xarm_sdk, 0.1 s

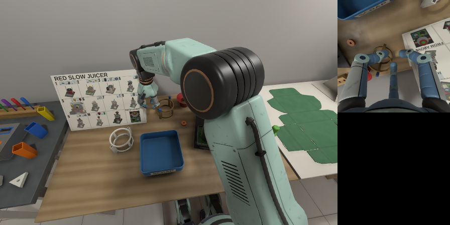R 523 230 142, 0 0 -100, 76 65 0, 28, tips 0 -22 146, 19 11 146, -19 11 146. Base. Head -8 51. Camera 56 199 644, 62 -9 -78, -14 -99 0
arm.set_servo_cartesian([522.5, 229.6, 142.4, -179.9, 0.3, 130.8])
arm.set_gripper_position(168)
arm.move_thumb(0.0, -22.2, 146.5)
arm.move_index(19.2, 10.8, 146.4)
arm.move_middle(-19.0, 10.9, 146.4)
base.move(0.0, 0.0, 0.0)
head.move(-8.0, 51.0)

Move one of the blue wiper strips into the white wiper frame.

arm.set_servo_cartesian([549.1, 198.4, 138.9, -180.2, 0.4, 133.4])
arm.set_gripper_position(169)
arm.move_thumb(0.0, -22.5, 146.5)
arm.move_index(19.7, 11.3, 146.5)
arm.move_middle(-19.1, 10.9, 146.3)
base.move(-0.2, -0.1, 0.0)
head.move(-7.8, 51.0)
